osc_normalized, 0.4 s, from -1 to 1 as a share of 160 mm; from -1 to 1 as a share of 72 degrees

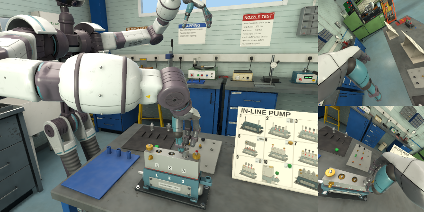R 738 -251 208, 1 -1 -100, 26 97 0, 35, tips 22 30 153, 33 85 155, 9 86 154. L 637 370 631, -1 0 -100, -96 -27 1, 119, tips 21 14 152, 30 -130 154, 6 -130 154. Base. Camera 873 -817 540, -36 88 -32, 93 37 -3

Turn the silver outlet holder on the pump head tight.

[-0.006, -0.004, -0.002, 0.000, 0.000, 0.590, 0.42, 0.000, 0.000, 0.000, 0.000, 0.000, 0.000, 0.000, 0.000, 0.000, 0.000, 0.000, 0.000, 0.000, 0.000, 0.000, -1.00, 0.000, 0.000, 0.000, 0.000, 0.000, 0.000, 0.000, 0.000, 0.000, 0.000, 0.000, 0.000]
